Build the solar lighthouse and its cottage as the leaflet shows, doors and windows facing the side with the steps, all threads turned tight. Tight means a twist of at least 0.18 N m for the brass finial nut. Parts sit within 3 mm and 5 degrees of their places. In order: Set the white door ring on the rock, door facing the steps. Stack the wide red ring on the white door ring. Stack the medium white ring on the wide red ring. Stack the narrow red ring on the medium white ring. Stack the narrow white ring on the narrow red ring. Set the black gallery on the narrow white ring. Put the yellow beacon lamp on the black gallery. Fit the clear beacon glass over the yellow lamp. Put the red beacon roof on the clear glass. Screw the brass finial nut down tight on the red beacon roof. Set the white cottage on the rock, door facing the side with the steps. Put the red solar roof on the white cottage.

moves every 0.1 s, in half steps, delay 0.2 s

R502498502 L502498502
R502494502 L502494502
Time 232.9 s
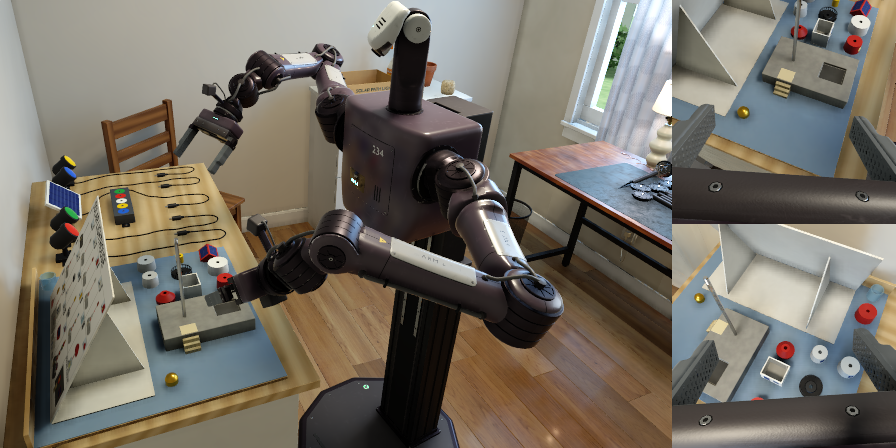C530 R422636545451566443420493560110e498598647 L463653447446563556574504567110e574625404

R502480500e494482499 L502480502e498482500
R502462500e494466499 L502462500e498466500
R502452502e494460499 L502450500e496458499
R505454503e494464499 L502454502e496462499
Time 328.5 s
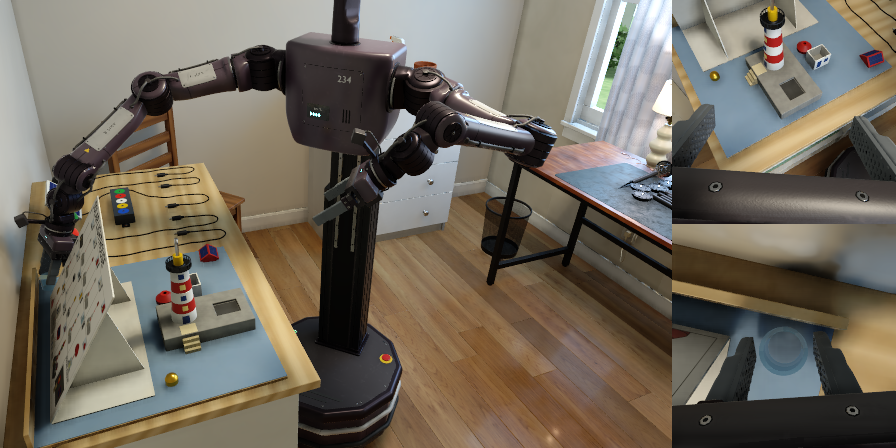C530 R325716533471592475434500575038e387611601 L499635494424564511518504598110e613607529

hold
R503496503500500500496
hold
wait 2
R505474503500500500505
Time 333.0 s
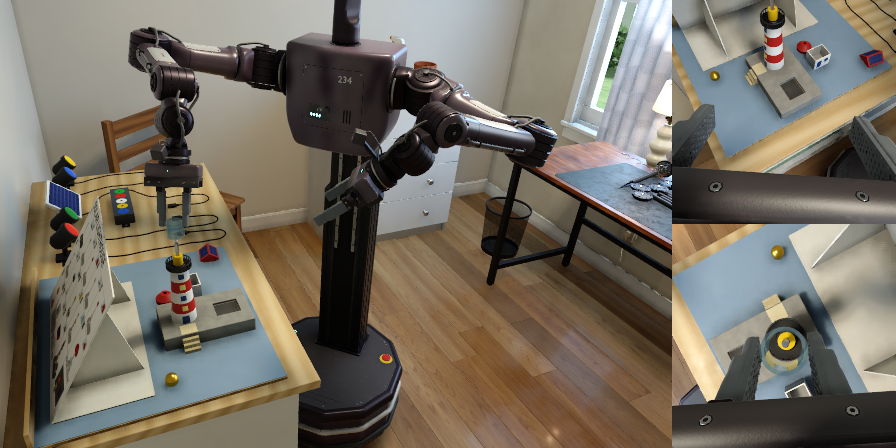C530 R422652497501592462400500498037e391582591 L499635494424563511518504598110e613607529

R500500502
R498504500
R498510500
R500514502
R501518504
R501526504
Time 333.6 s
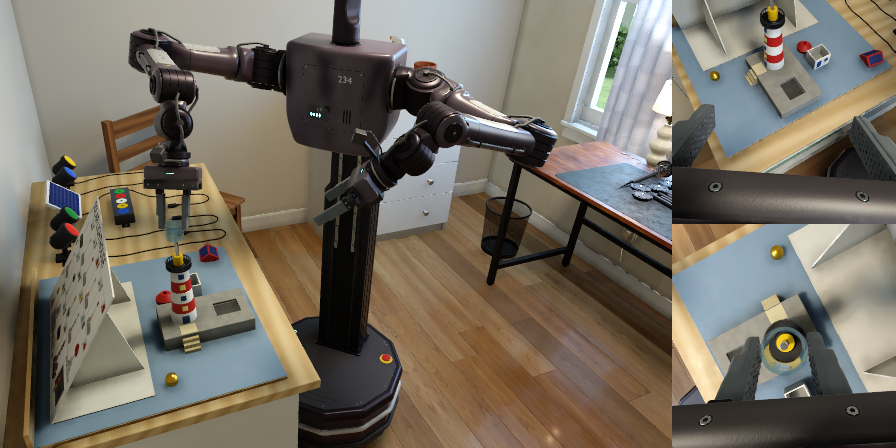C530 R421654497501592462400500498037e391583591 L499636494424563511518504598110e613607529

R501552504
R500576502
R498566502
R498538502
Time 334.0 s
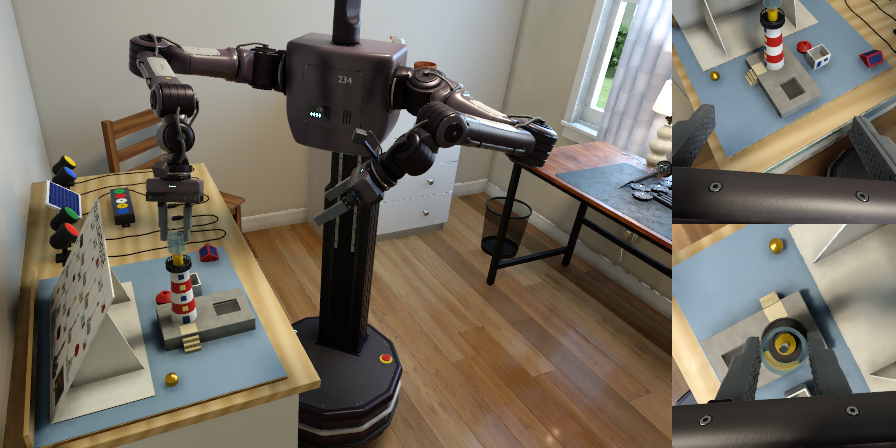C530 R422665497500592462400500498037e390588590 L499635494424563511518504598110e613607529

R501514504
hold
hold
hold
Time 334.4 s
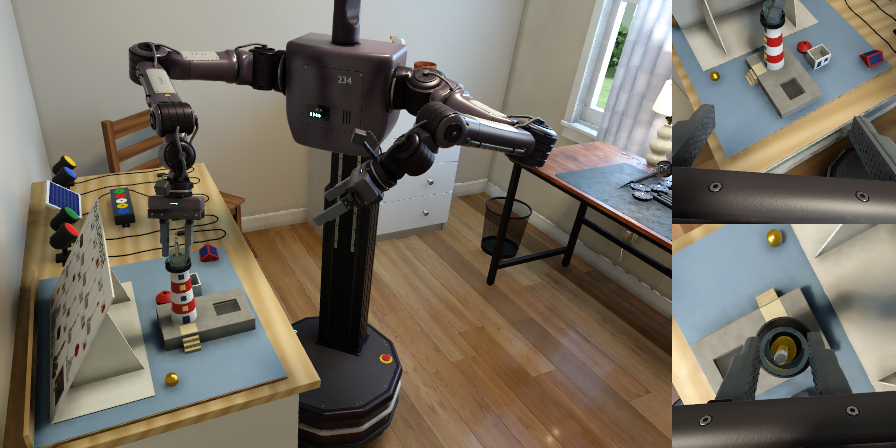C530 R421670497501592462400500498037e390590590 L499635494424563511518504598110e613607529

R498500502500498500531
hold
hold
hold
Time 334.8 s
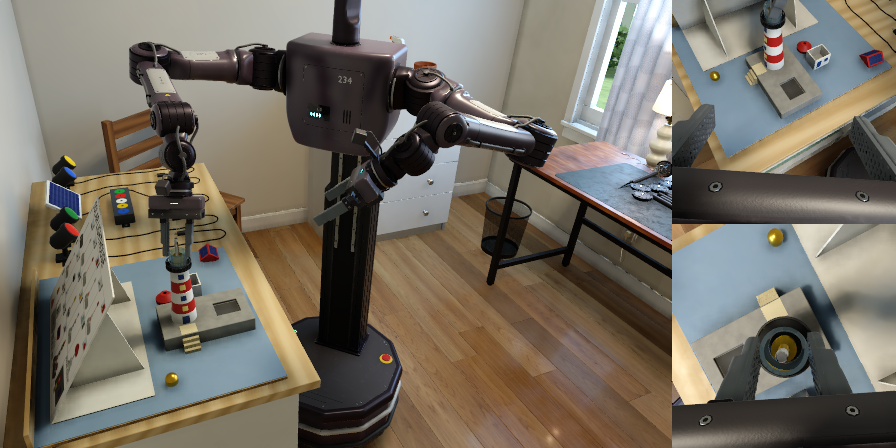C530 R421670497501592462400500497037e390590590 L499636494424563511518504598110e613607529

hold
hold
hold
hold
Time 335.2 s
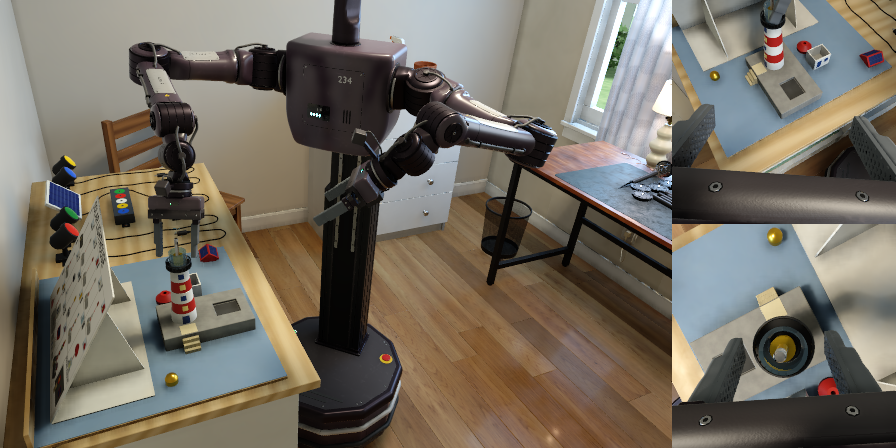C530 R421671497501592462400500497068e390590590 L499636494424563511518504598110e613607529

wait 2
R501480506
R500464510
R501458512
R500460510
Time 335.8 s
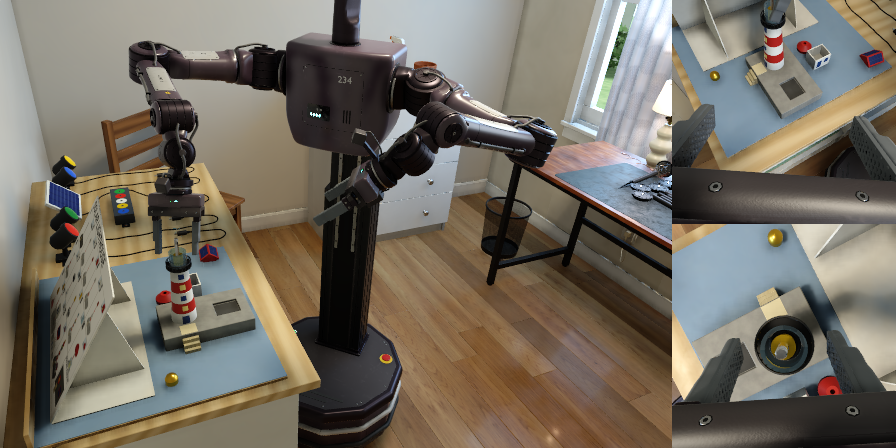C530 R421667498501592462400500497068e390589591 L499636493424563511518504598110e613607529

R499474506
hold
hold
R500498502e503494495
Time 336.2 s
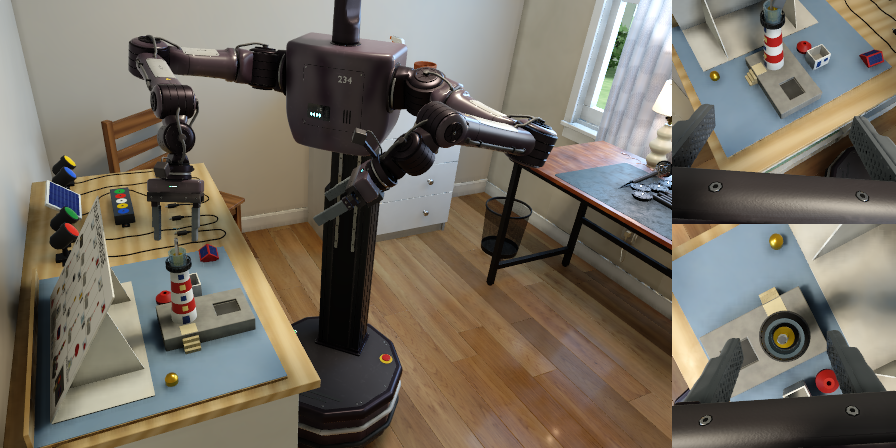C530 R421661499501592462400500497068e389587592 L499635494423563511518504598110e613607529

R501490504e503486495 L501490504
R501478504e503478495 L501478504e495480497
R501464504e503466495 L501464504e495466495
R500454502e503458495 L501454504e495460495
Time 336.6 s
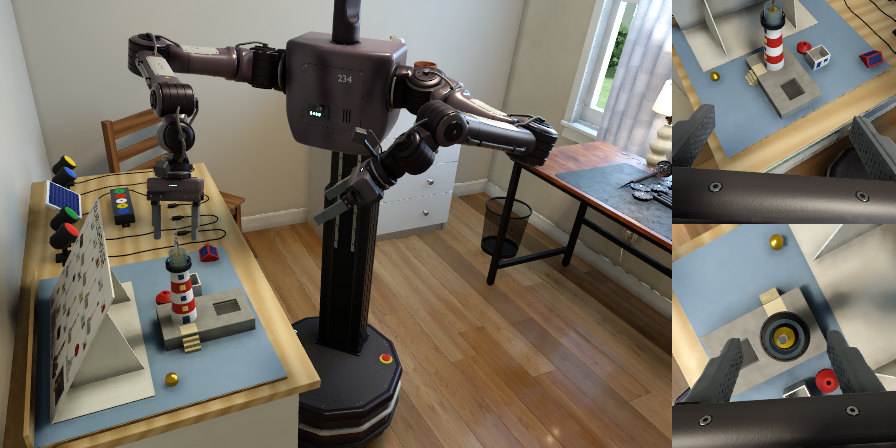C530 R421659499501592462400500497068e389584592 L499633494423563511518504598110e613605529

R498448502e503456495 L500446502e492458494
R498450502e501456496 L498448502e492458494
R500452502e501456496 L498454502e495456495
R500454502e503456495 L501456504e495456497
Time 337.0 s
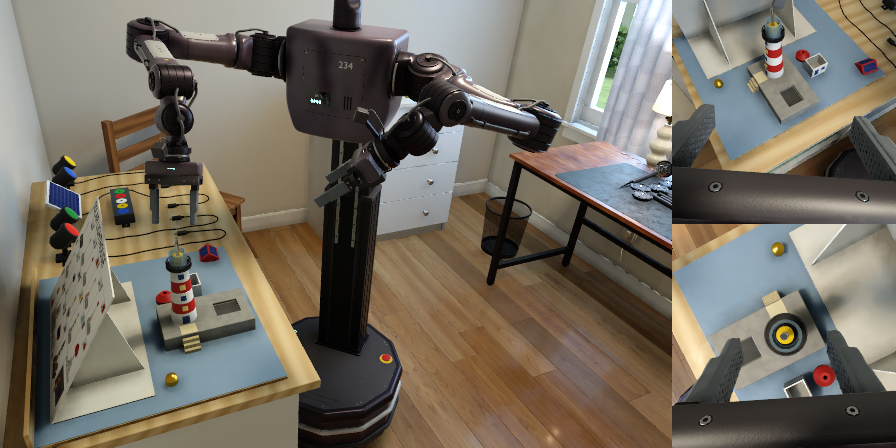C530 R421649499501592462400500497068e389574593 L499622494423563511518504598110e613596528

R500452502e503456495 L501452504e495456495
R500458502e503458495 L501458504e495460495
R501460504e501462496 L500460502e495462495
R501460504e501462496 L500460502e495460495
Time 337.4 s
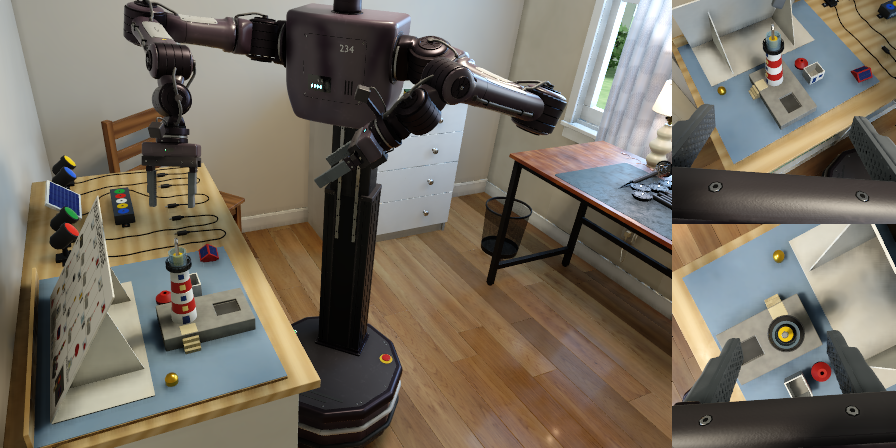C530 R421639499501592462400500497068e389564592 L499613494424563511518504598110e613586528

R500464502e503460495 L500464502e495460497
R500476502e503468493 L501476504e498470498
hold
R499498504
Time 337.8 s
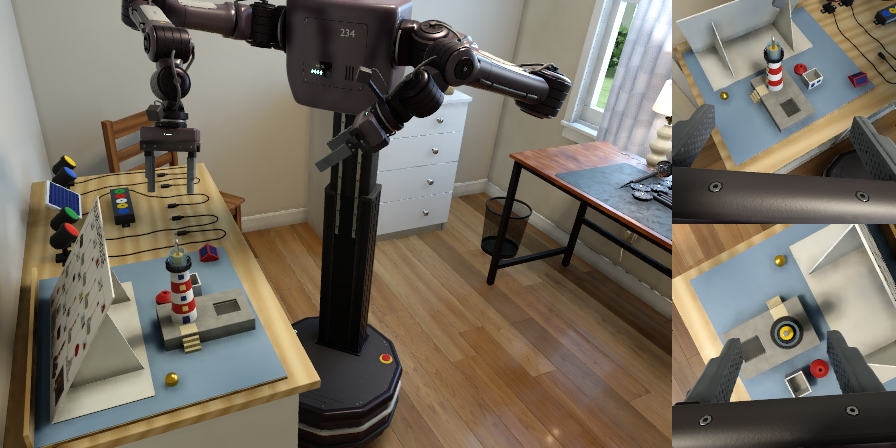C530 R421631499501592461400500497068e389556592 L499606494424564511518504598110e613577529

hold
hold
hold
B501501501
B505504505
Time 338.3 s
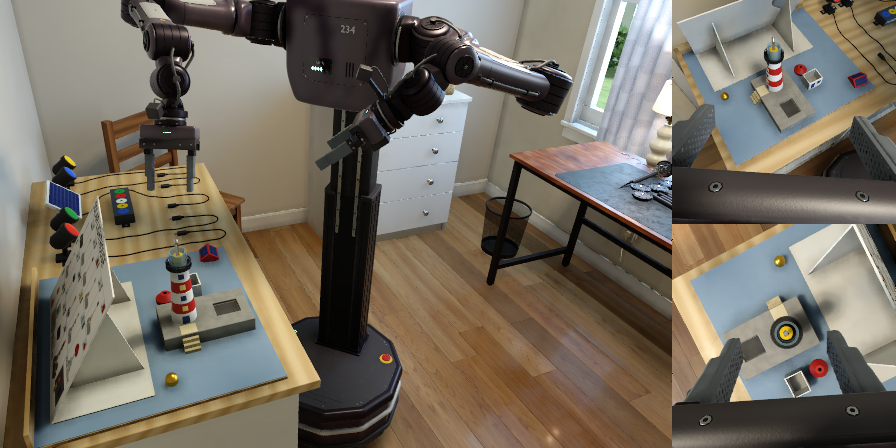C530 R421632499501592462400500497068e389556592 L499606494424563511518504598110e613577529

B513509514
B521514523
L506502490 B529519532
B535524538
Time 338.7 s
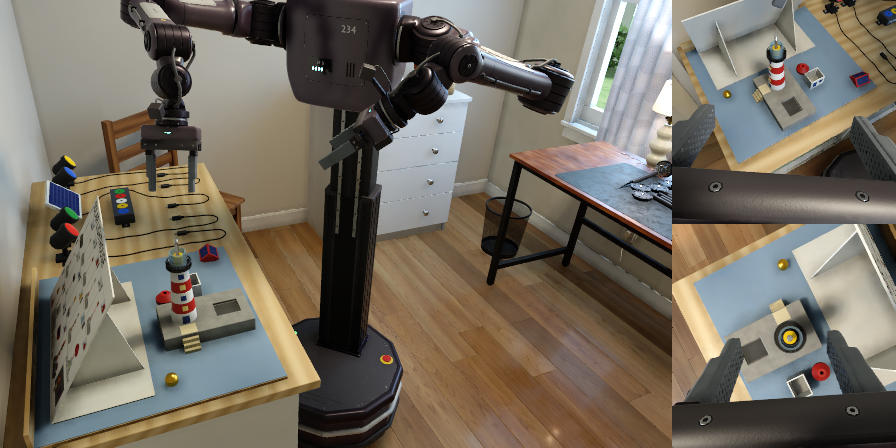C530 R425631494502592461400500495068e392556581 L503605491423564508515505599110e618577526

B539528543
B541530546
B542530547
B541529546
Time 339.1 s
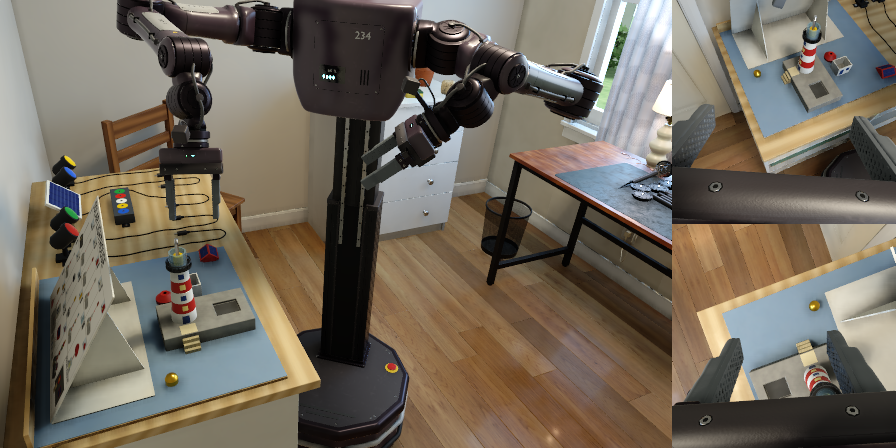C530 R446632463507592462402500483068e404556546 L524606469423564500503504600110e634577521

B538527544
B534524539
B529520532
B523516525
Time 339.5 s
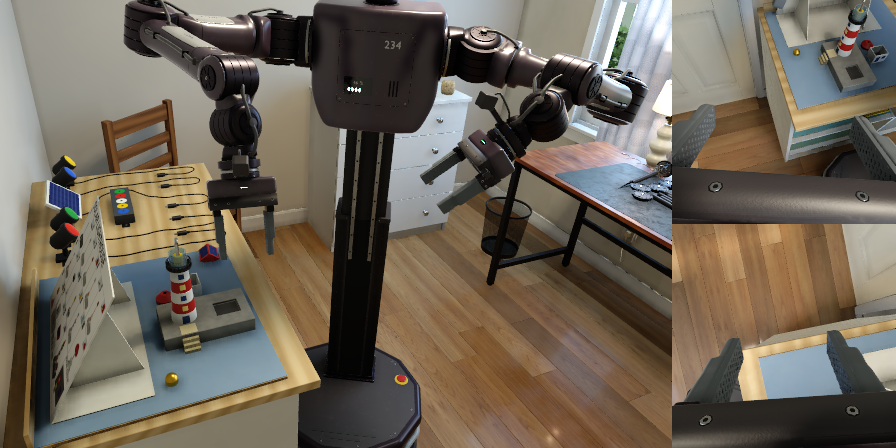C530 R475632435512592464405500469068e420556512 L552606451423563489489504599110e652577518

B515510516
B506504507
hold
hold
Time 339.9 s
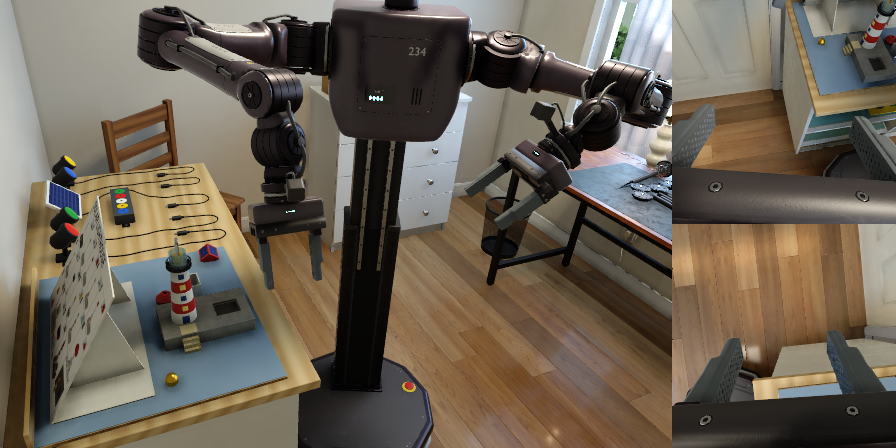C530 R491632422514593465407500463068e427556499 L566606443424563484483504598110e660577517

hold
hold
hold
hold
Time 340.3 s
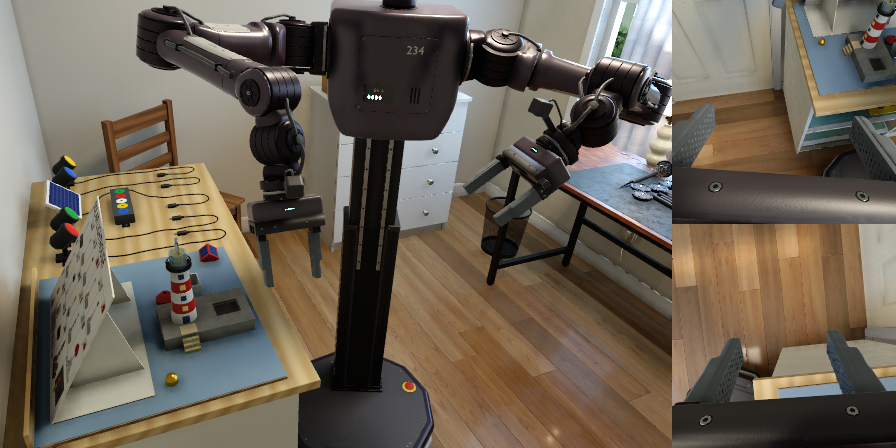C530 R489631424514592464407500463068e427556499 L564605445425564484483505598110e659577517

hold
hold
hold
R484514522500508500500
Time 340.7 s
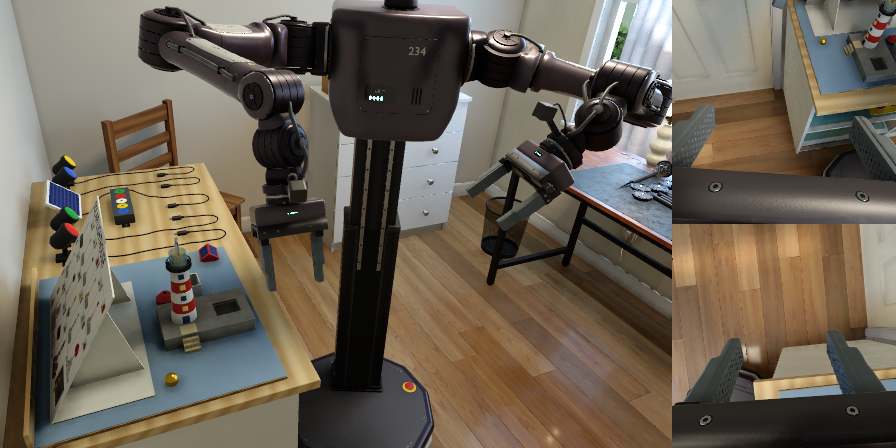C530 R490632422514592465407500463068e428556499 L565606444424563484482504598110e660577517

R474534539502516500500
R466554557502520500500
R460564569502522500500
R460568575502524502500
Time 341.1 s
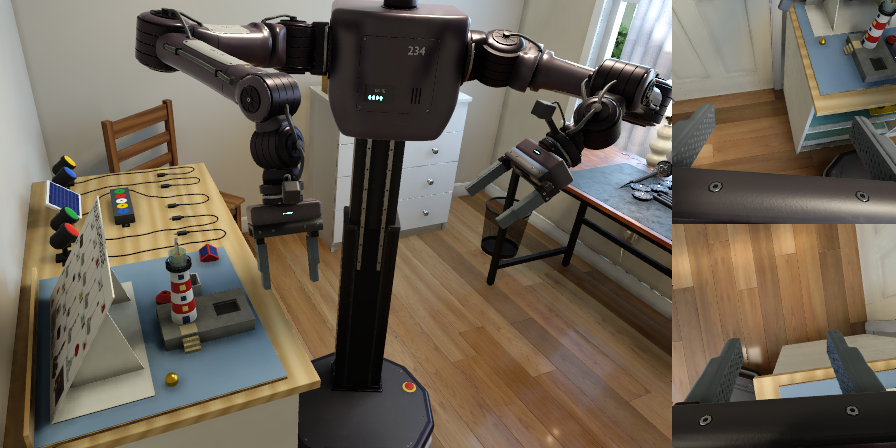C530 R486636428511593464404500470068e423559503 L565605444424563484482504598110e659577517

R460568577502526502500
R460568579502526500500
R460568579502526500500
R459566579502526500500e478520538
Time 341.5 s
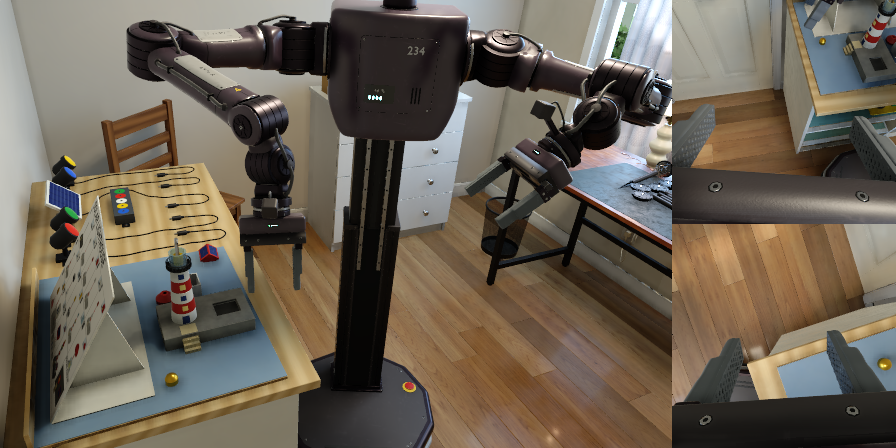C530 R478652444504593464401500489068e416566512 L565605444424563484483504598110e659577517

R457564584502526500500e480518539 Le495504495
R457558584502528500500
R454554586502528500500
R453550591502526500500
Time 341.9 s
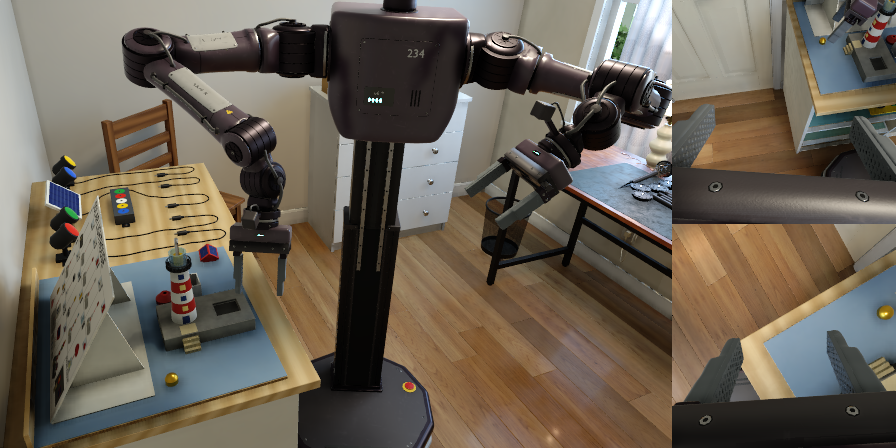C530 R469666461497594465400500509068e411570522 L565605444424563484482504598110e659577516

R451544591502526500500
R449540590502524500500
R445536591502524500500
R440534587502524500500
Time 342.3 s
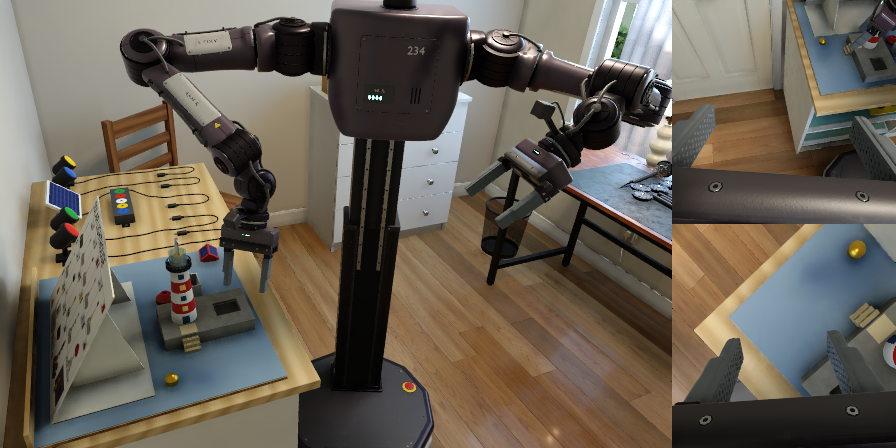C530 R458677481491594468404501529068e406572539 L565605444424563484482504598110e659578517

R437534584502522500500
R430534580502522500500
R425534575502522500500e502474553
R419536570502520500500e506472534
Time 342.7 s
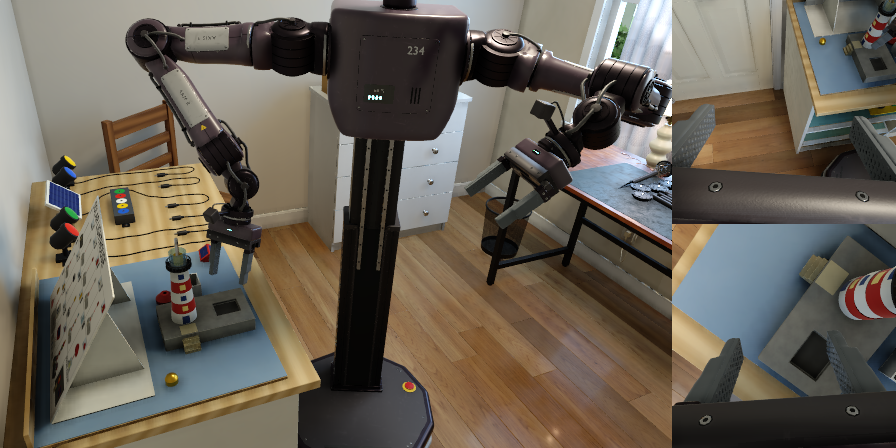C530 R445685500486595472411500546068e405569558 L565605445424563484482504598110e659578516

R416536562502520500500e503476524
R412538557500522498500e503486514
R413540552500522498500e500488498
R415540548502522500500e498500484
